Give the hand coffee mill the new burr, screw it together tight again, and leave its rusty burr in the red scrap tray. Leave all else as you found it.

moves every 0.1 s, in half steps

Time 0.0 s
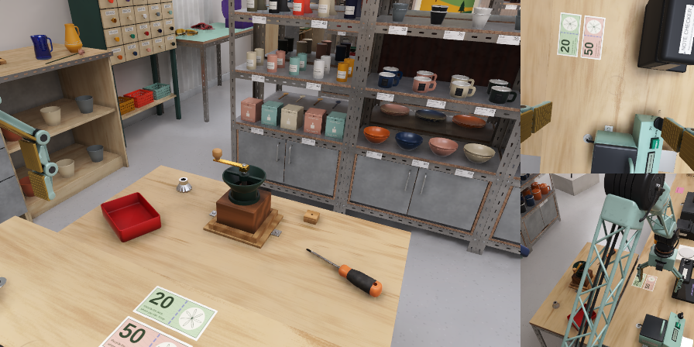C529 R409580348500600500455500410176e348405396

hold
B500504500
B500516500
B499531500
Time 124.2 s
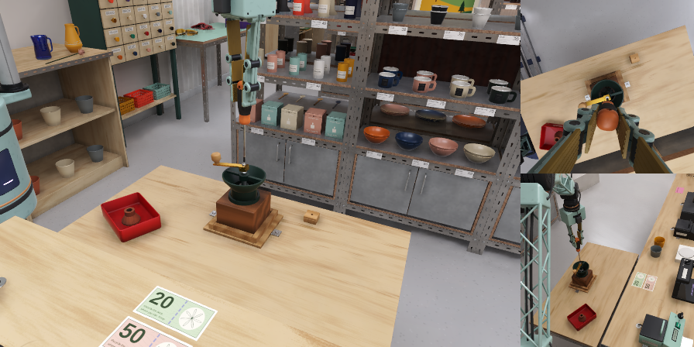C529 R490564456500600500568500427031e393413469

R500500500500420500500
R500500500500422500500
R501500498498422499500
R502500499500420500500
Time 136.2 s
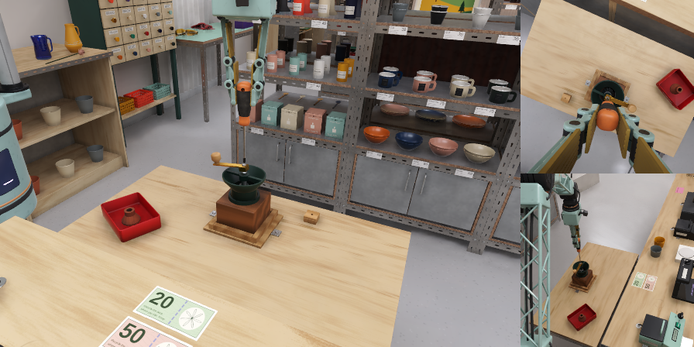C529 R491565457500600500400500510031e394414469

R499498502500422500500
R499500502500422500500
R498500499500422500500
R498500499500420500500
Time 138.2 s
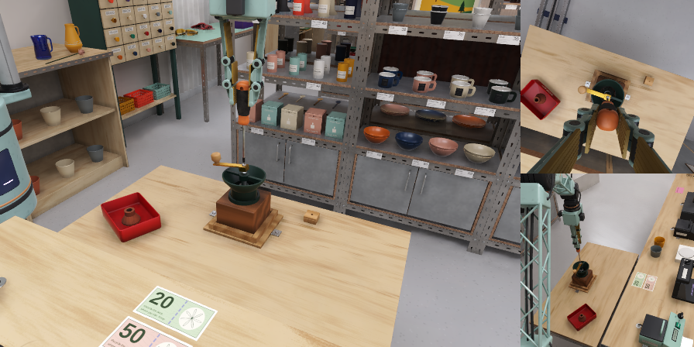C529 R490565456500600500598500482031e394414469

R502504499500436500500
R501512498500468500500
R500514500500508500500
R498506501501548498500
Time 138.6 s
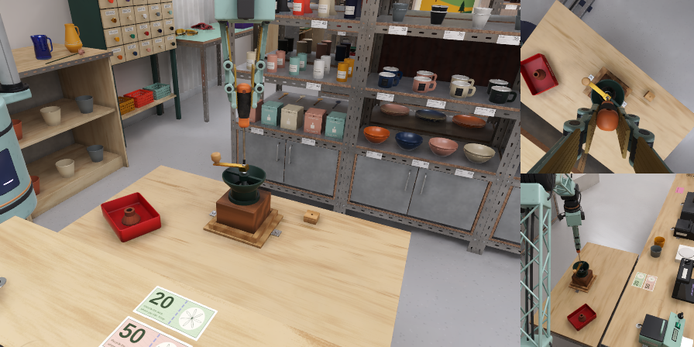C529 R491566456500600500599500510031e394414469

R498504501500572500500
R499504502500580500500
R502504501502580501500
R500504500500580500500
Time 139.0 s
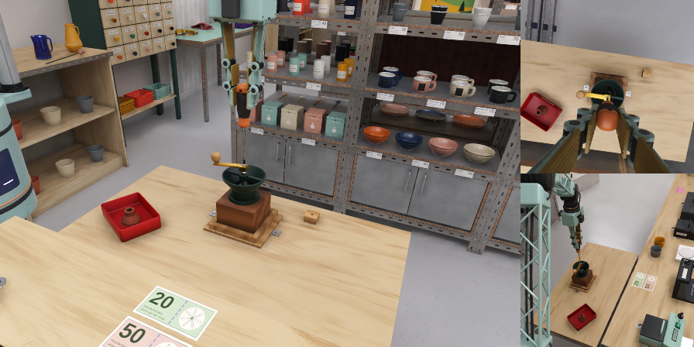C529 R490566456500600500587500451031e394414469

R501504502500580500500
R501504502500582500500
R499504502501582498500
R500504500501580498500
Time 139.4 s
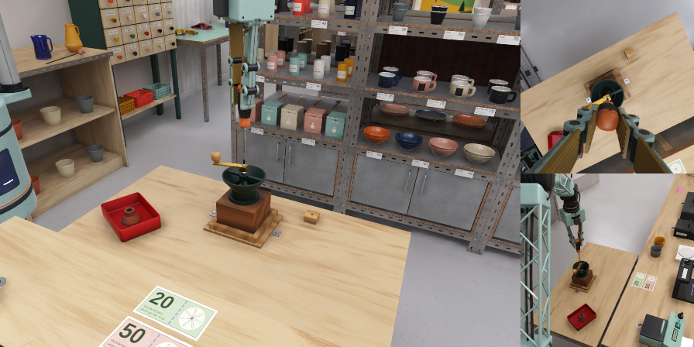C529 R490566457500600500543500410031e394414469

R502504501501580498500
R504504501500580500500
R502504501500580500500
R501504502499582498500
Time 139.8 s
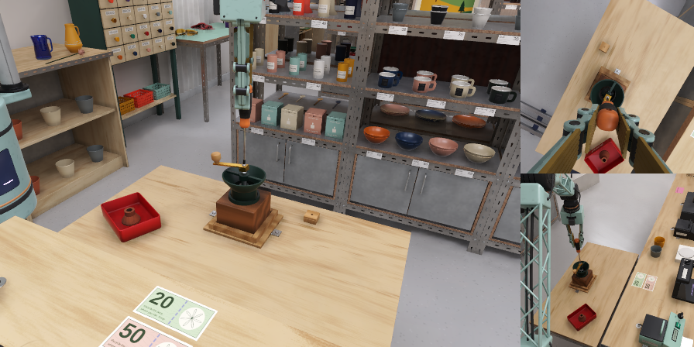C529 R491566457499600500483500401031e395414469

R502504501499582498500
R502504501501580498500
R502504499501580498500
R502504501501580498500
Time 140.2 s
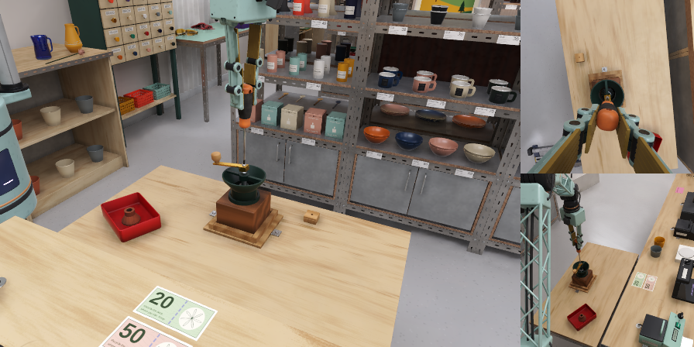C529 R491566457500600500435500424031e395414469

R502504501498580499500
R504504501498582499500
R502504499499582498500
R502504499501580498500
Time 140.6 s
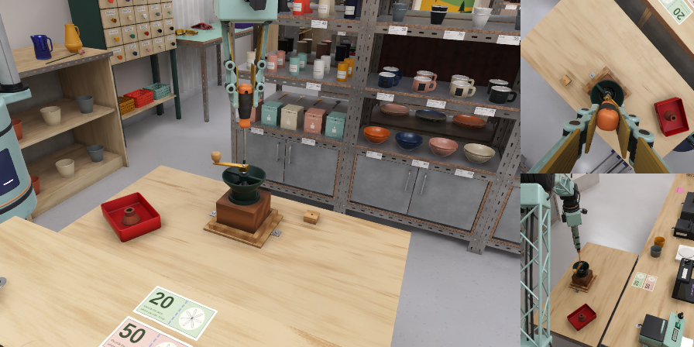C529 R491566457499600500401499484031e395415469

R501504498501580498500
R502504499498580499500
R501504498498580499500
R501504498499582498500
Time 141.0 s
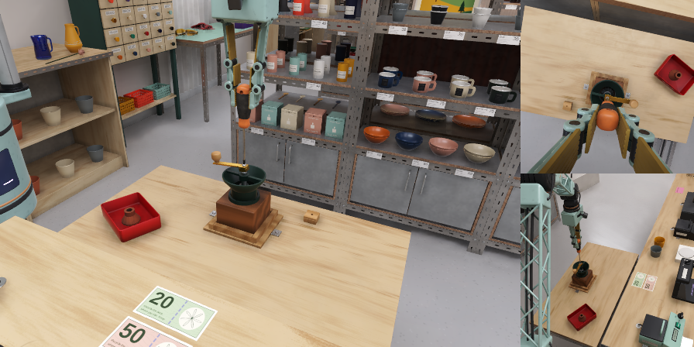C529 R491566457499600500407499537031e395415469

R501504498499582498500
R501504498498580499500
R502504499500580500500
R501504498498580499500
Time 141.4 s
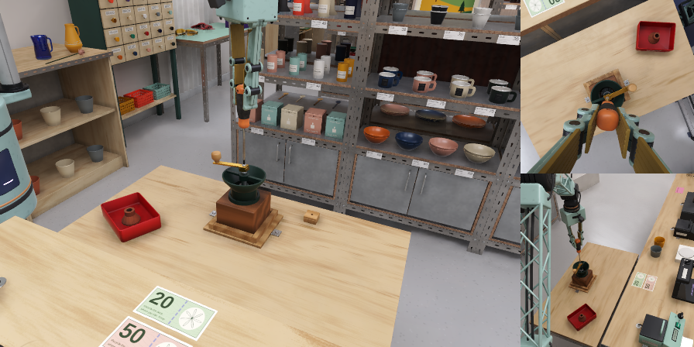C529 R492566456499600500452499588031e395415469

R499504498499580498500
R501504498498560499500
R501504498500526500500
hold
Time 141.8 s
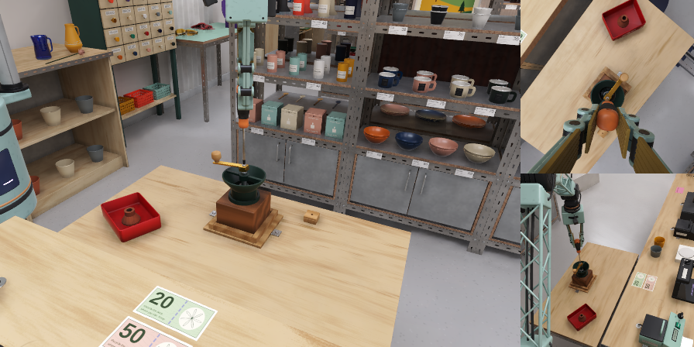C529 R491566456500600501492499600031e395415469

hold
R498502499
R500496500498496499500
R500490500498488499500
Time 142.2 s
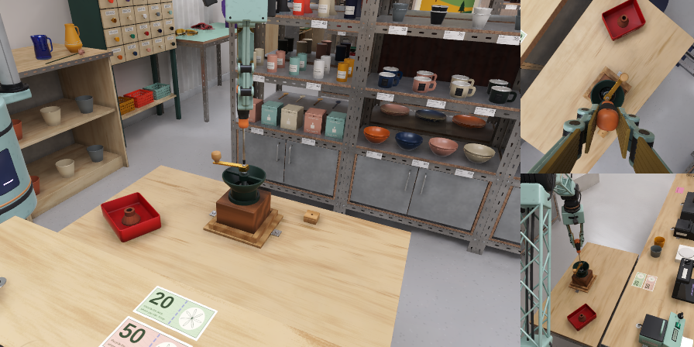C529 R491566456500600500491500600031e395415469

R500488500498460499500
R500494500500434500500
R499500502500422500500
R499500502500420500500
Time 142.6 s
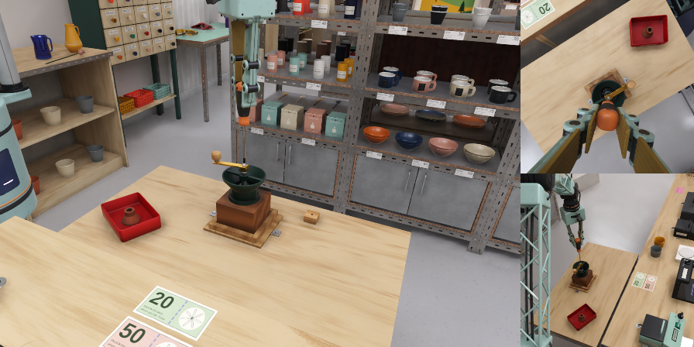C529 R491565456500600500450500586031e394414469

R499500502500422500500
R499500502500422500500
R499500502500422500500
R499498502500422500500
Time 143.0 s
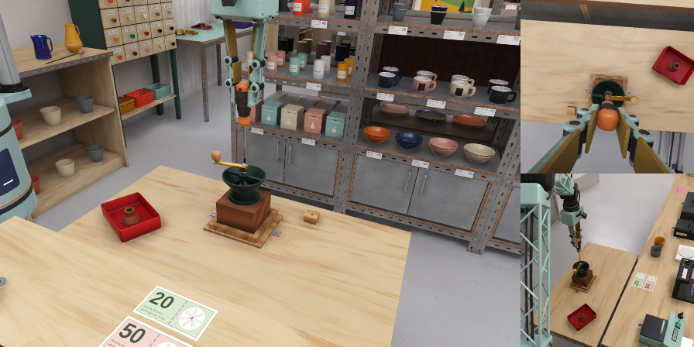C529 R491565457500600500409500542031e394414469

R500500500500422500500
R500500500499420502500
R498500501499420502500
R498500501500422500500
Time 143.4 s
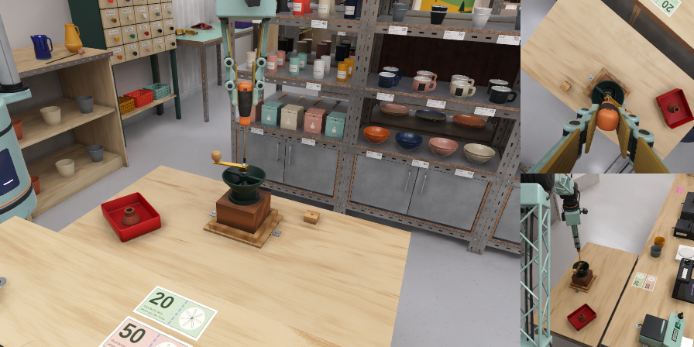C529 R491565457500600500402500482031e394414470

R498500499500422500500
R498498499500422500500
R500500500500420500500
R498500499500420500500
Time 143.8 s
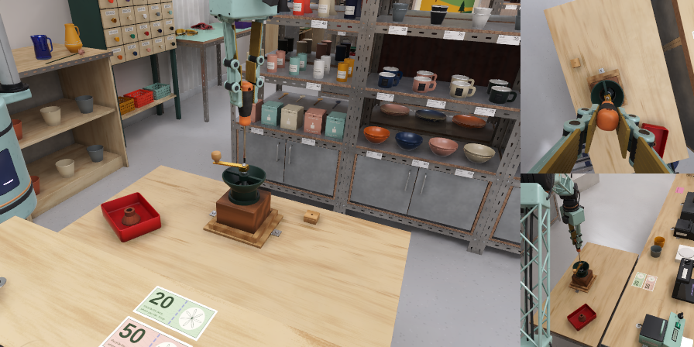C529 R491565457500600500430500429031e394414469

R498500499500422500500
R498498499500422500500
R501498498500420500500
R501500498500422500500
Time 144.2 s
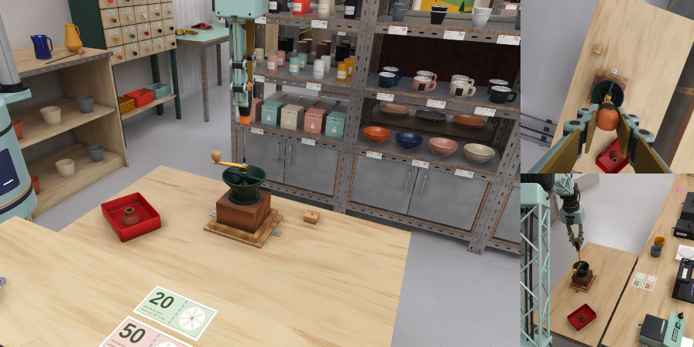C529 R490565457500600500483500401031e394413469

R501500498500422500500
R498500499500422500500
R498500499500422500500
R501500498498420499500
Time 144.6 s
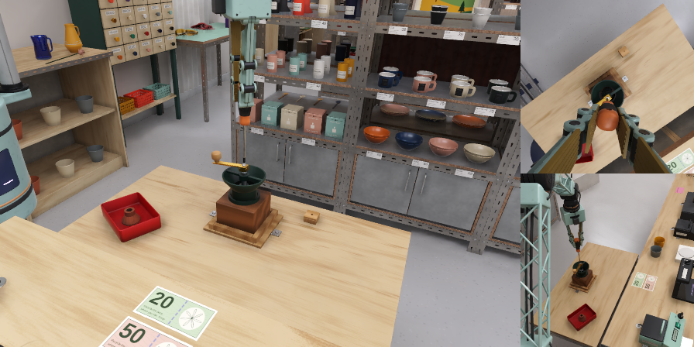C529 R490565457500600500543500409031e394413469

R501498498498420499500
R501500498500422500500
R501500498500422500500
R501500498500422500500
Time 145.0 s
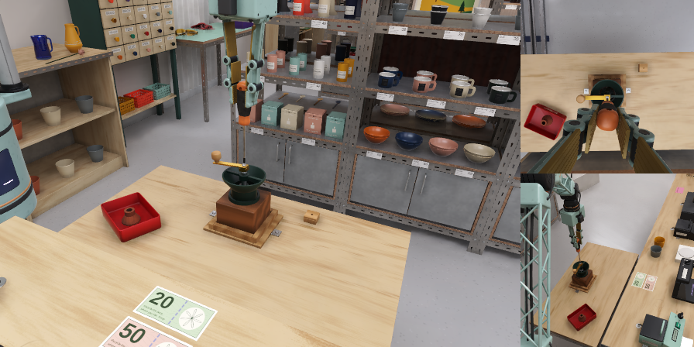C529 R490565456500600500587500450031e394414469

R500498500500420500500
R502500501500420500500
R502502499500432500500
R501508498500462500500
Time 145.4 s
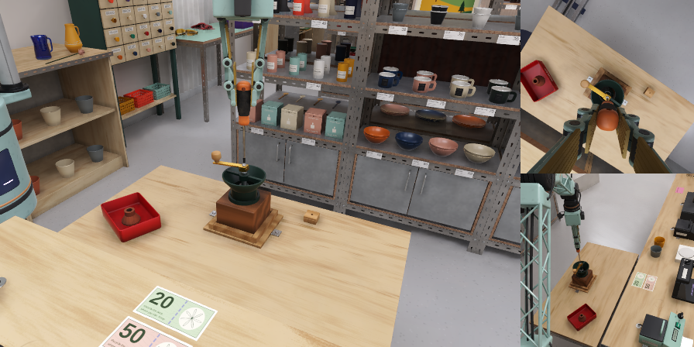C529 R491565456500600500600500501031e394414469

R498512499500500500500
R499510502500540500500
R499504502500568500500
R500504500500580500500
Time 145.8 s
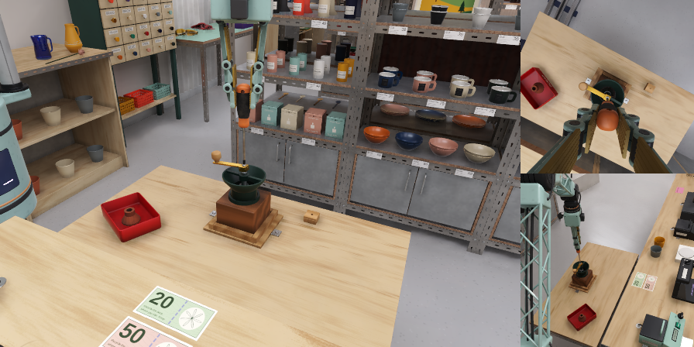C529 R491566456500600500599500483031e394414469

R500504500500582500500
R499504502500582500500
R499504502500580500500
R499504502500580500500
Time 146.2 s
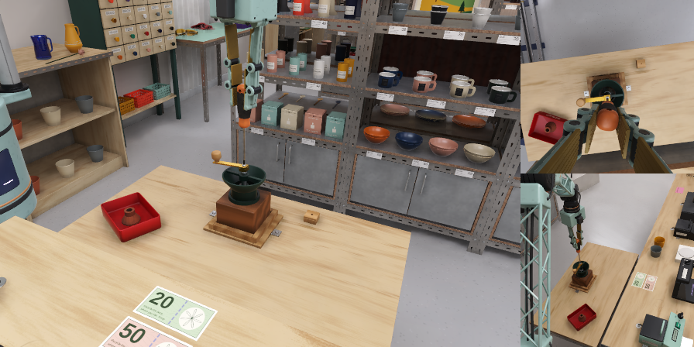C529 R490566456500600500571500429031e394414469

R499504502500582500500
R501504502500582500500
R502504501500582500500
R502504501500582500500
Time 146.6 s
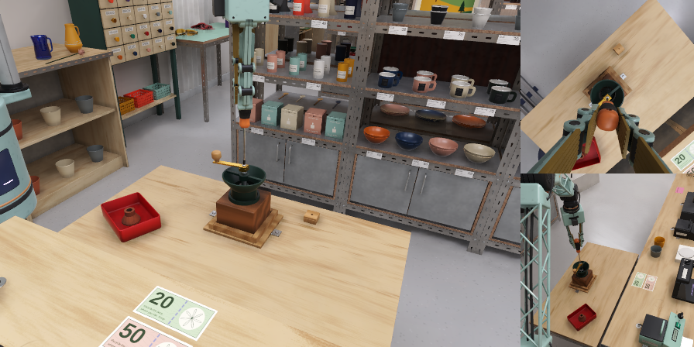C529 R490566457500600500517500401031e395414469

R502504501501582498500
R501504502501582498500
R502504501501580498500
R502504501500580500500
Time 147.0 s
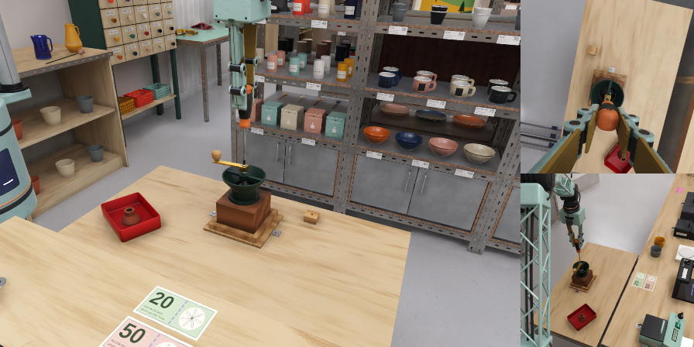C529 R490566457500600500457500410031e395414469

R502504501500582500500
R502504501499582498500
R502504501499582498500
R502504501500582500500
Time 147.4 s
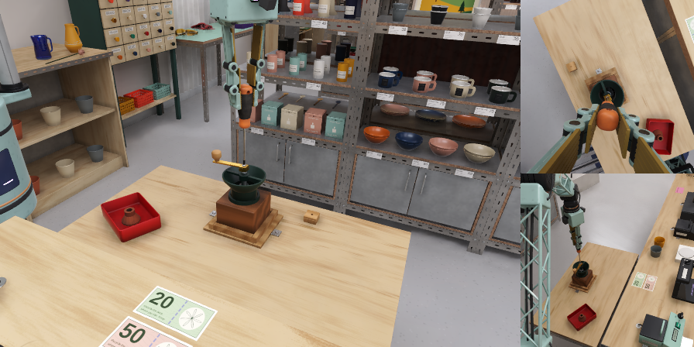C529 R491566457500600500412500452031e395414469

R504504499500580500500
R502504499499580498500
R500504500499582498500
R501504498499582498500
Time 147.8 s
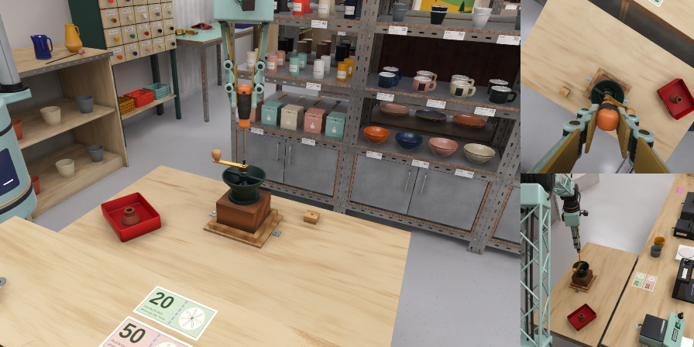C529 R491566457500600500401500511031e395415469

R502504499500582500500
R502504499498582499500
R501504498498582499500
R501504498499580498500
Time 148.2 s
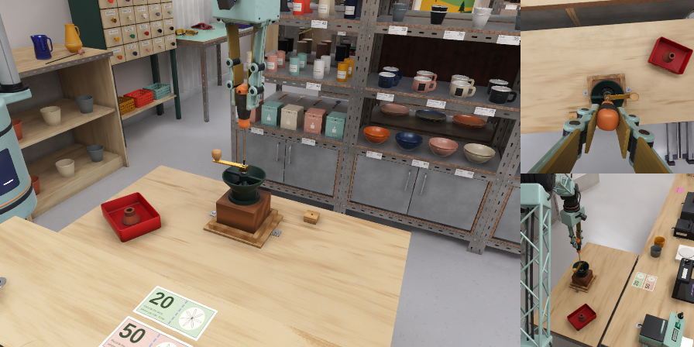C529 R491566457499600500426499567031e396415469

R501504498499580498500
R501504498498582499500
R501504498498582499500
R499500498498564499500
